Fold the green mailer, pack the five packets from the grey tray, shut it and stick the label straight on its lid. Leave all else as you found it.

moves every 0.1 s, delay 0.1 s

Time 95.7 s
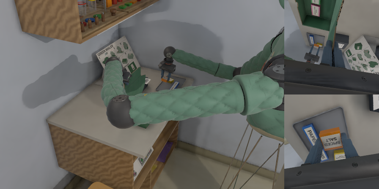C533 R548736666491599505415490552041e672707629 L481694581527582551411500546002e489631428

R477489438502497503500e480511484
R476490437502497504500
R475492439501497503500
R474495439
R472496439e463510477
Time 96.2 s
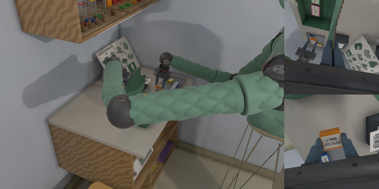C533 R533732631485599508413483546041e664714619 L481694581527582551411500546002e489631428

R471497440e462508476
R470498441e461508474
R470499441e461507471
R471500441e462506471
R473502444
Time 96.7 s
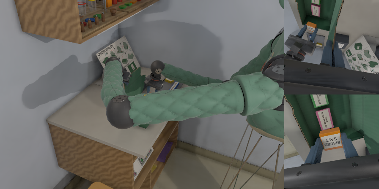C533 R519731604485599507413484546041e647719606 L481694580527582551411500546002e489631428

R476509449499500499500
R484527467496500493500
R492543482493499487500e475499481
R499541496494500489500e484498490
R501528500497500494500
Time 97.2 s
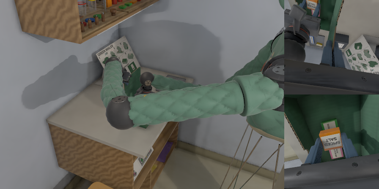C533 R508745583498600501411497546041e633721593 L481694580527581552411500546002e489631428

R502513501
hold
hold
hold
hold
